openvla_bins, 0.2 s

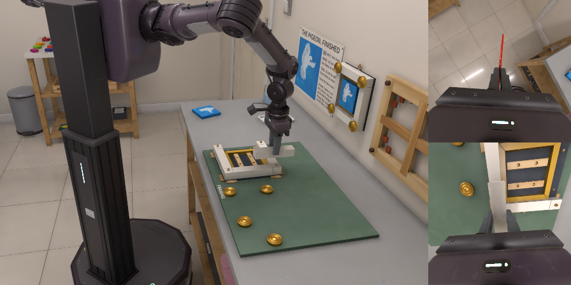R 201 21 1261, -2 88 47, -20 -46 86, 29. L -414 -386 1826, 16 62 77, 92 20 -34, 3. Base. Camera 725, 1 -88 -47

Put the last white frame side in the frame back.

104 115 159 128 126 131 0 128 128 128 128 128 128 0 128 128 128
